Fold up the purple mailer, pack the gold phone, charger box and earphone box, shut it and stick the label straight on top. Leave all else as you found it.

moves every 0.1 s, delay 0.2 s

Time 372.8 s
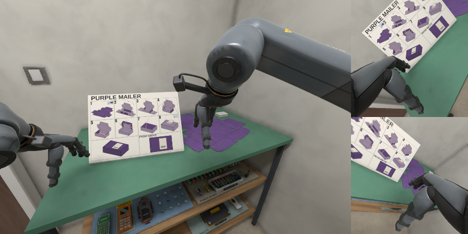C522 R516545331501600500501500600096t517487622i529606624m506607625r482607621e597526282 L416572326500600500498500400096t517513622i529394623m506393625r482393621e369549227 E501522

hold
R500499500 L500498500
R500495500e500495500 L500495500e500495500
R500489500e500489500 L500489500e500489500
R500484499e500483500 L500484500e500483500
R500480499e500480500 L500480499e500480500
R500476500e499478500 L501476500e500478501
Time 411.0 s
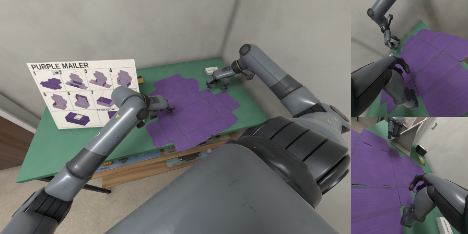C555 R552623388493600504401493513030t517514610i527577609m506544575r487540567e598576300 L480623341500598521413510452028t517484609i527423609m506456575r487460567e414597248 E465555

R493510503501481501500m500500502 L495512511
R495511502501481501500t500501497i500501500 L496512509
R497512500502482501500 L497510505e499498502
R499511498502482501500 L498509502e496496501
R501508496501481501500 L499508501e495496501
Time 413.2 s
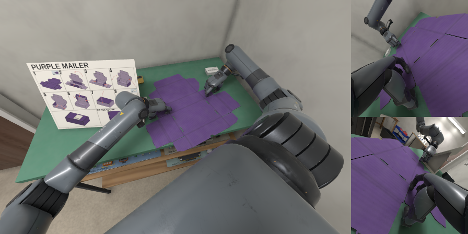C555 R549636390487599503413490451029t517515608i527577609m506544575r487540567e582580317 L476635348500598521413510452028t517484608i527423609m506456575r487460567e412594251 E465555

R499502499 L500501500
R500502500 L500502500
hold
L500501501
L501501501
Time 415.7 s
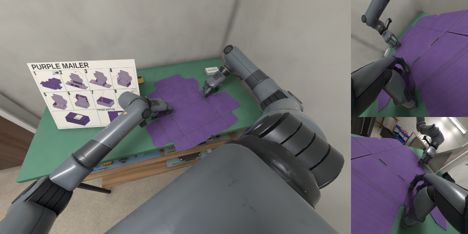C555 R546636389487599503413490451029t517515608i527577609m506544575r487540567e582580317 L478637350500598520413510452029t517485608i527423609m506456575r487460567e415594253 E465555

R501502501 Lt500499500
R501502501t500502499
hold
Lt500499500
hold
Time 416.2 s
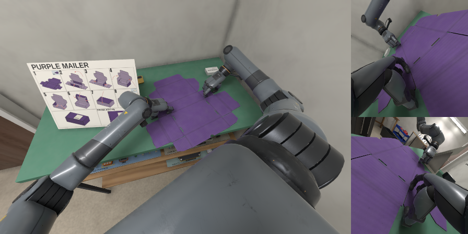C555 R546637389487599503413491451029t517515608i527577609m506544575r487540567e583581316 L479637350500598520413510452029t517485608i527423609m506456575r487460567e415594253 E465555

hold
R498500499 L502500500
R497499498 L504499500
R497497498 L504497501
R497495498 L504494501
R496491498t501502499 L504490501
R496488498 L505487501t500497499
R494485497t500503498 L507484502
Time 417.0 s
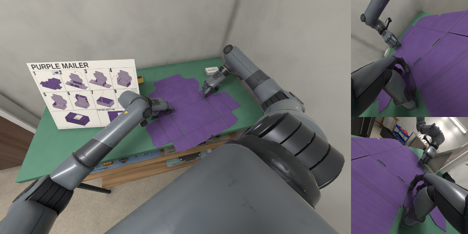C555 R546635388487599503413491451030t517514609i527577609m506544575r487540567e583580316 L479636350500598520413510451030t517486609i527423609m506456575r487460567e415594253 E465555

R492483495499500501500t500504498 L510481504t500496498
R487481493498500503500 L514478507502500498500
R483480491497500504500t500504498 L519478509504500496500
R479483488495499508500 L523481511506500493500t501495498
R476488487493499512500t500503499 L526486513508500490500
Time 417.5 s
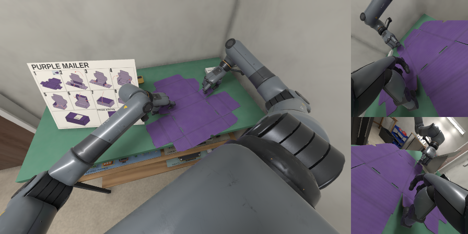C555 R543626387486599503413489452030t517514608i527577609m506544575r487540567e586578315 L481628352500598521413511451031t517487609i527423609m506456575r487460567e415591256 E465555

R475495487492500514500 L525492515511499488500
R475498487491500514500 L524495514512499487500
R476502486492500514500t500499500 L521500512511499488500
R479509488493500513500t500498501 L519505510510499490500t500501500
R485519492495500508500 L514514508506499494500
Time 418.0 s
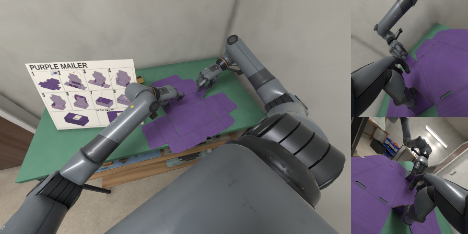C555 R531619380468594492418468453025t517519606i527577609m506544575r487540567e584582313 L494620358517592536418533454026t518482607i527423609m506456575r487460567e421595256 E465555

R491523496497500504500t501496501 L510520506t499502500
R495522497500500501500t501497501e497505498 L504522503t499502501
R497521497501500499500t501497501 L501521500499500501500t499503501
R499518498501500498500t500498500 L500517499498500502500
R499512500501500498500t499500500 L500512501
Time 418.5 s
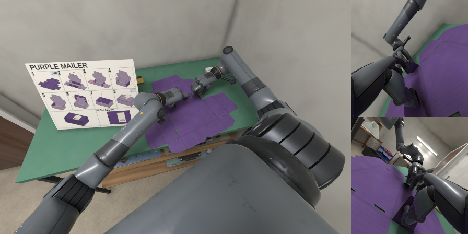C555 R523626376456589486422455456028t518516607i527577609m506544575r487540567e581588311 L501627362525586545422545456027t517483607i527423609m506456575r487460567e427598254 E465555

R500507500 L500506501499500501500
R500501500 L500501500
R502486502500500499500 L498487499499500501500t501501500
R505470504501500498500 L495471498498500502500
R510461506503500495500 L489461495496501504500t501501500
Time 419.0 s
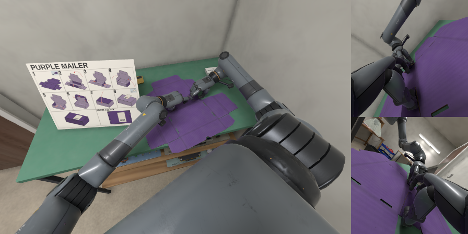C555 R524632376459590487421458455029t517515608i527577609m506544575r487540567e581589312 L501632362523588543421542455029t516485608i527423609m506456575r487460567e428598255 E465555

R517463507505500492500 L484463489494501507500t501500500e477480509
R530475505503500491500 L479474478492501505500t500499500e468482501
R541488500500499492500 L477488466491502502500e463487490
R545496494498499494500 L481497459490502501500e467495483
R544501487499499494500e520481488 L488502456490502501500e475501480
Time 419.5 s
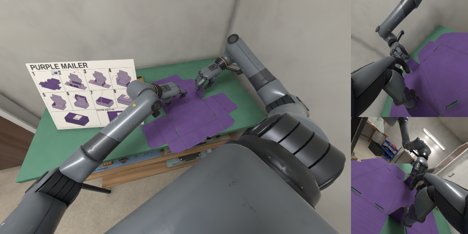C555 R532616378469595492417469454029t517515608i527577609m506544575r487540567e587580312 L495616356516592535418532453029t518485608i527423609m506456575r487460567e418592257 E465555

R539507477499499493500e525479481 L499509455490502501500
R534512470499499493500e524485475 L508514455491502501500
R530516466498499494500e521493471 L513517456491502501500
R528518465498499494500 L515518458490502500500
R526519465498499493500 L515520460490501500500
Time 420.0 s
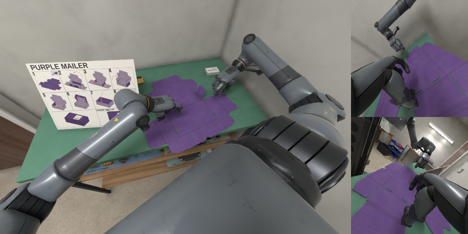C555 R554618369481598490415478453029t517515608i527577609m506544575r487540567e598572304 L491618333515597518416523452028t518484608i527423609m506456575r487460567e407593247 E465555

R525521466498499493500 L515522461490502501500
R522527470498499493500 L514528465491502501500
R517532476498499494500 L512533473492502501500
R509526486499499496500 L507527485494501500500
R503514495 L502516496
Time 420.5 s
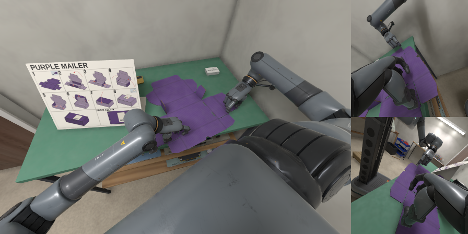C555 R568629352493599487413487452029t517515608i527577609m506544575r487540567e605571288 L499630311515599501414513451028t518484608i527423609m506456575r487460567e407599240 E465555

R500505500e500499502 L500507500
Re501496502 Lt499501500
R500500501 L500504500
hold
hold
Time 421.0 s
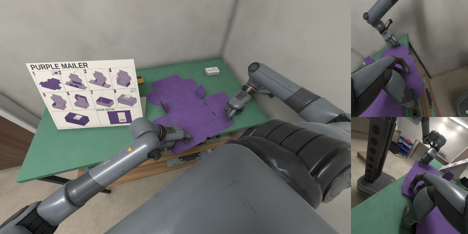C555 R571637348497599486413490451029t517515608i527577609m506544575r487540567e606572287 L501637307514599496413510451028t518484607i527423609m506456575r487460567e408601238 E465555

R500497500 L499500500t500501501
R499494500 L498496500t500502501
R496494498 L494494499
R493495496500501501500 L488494497501501500500t500501500
R491496495 L485495495
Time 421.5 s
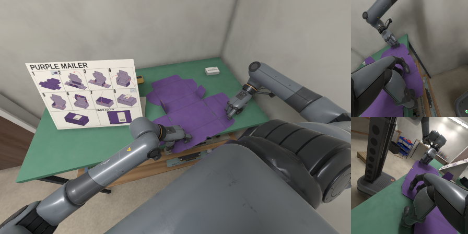C555 R571635348497599486413490451029t517515608i527577609m506544575r487540567e606571286 L500636307514599495413510451029t517485608i527423609m506456575r487460567e408600238 E465555

R491496495500501500500 L486495495500501499500t500499499
L491497497t500499500
R498499499
hold
hold
